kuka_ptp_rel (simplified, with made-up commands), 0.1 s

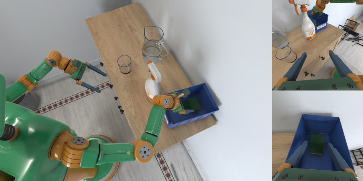R joints 33 61 -27 79 -155 69 62, 452 -510 891, 43 -57 -70, -80 -60 0, 72. L joints 47 16 -40 101 -109 79 -25, 382 -79 956, 10 -77 -63, -99 -13 0, 80. Torso joints 777. Camera 117 -381 1673, 36 16 -92, 36 -93 -2

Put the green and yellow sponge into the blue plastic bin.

R: PTP_REL {A1 0.63, A2 2.25, A3 1.17, A4 4.89, A5 1.88, A6 4.65, A7 0.64}
L: PTP_REL {A1 0.04, A2 -0.03, A3 0.00, A4 -0.05, A5 0.01, A6 0.01, A7 0.00}
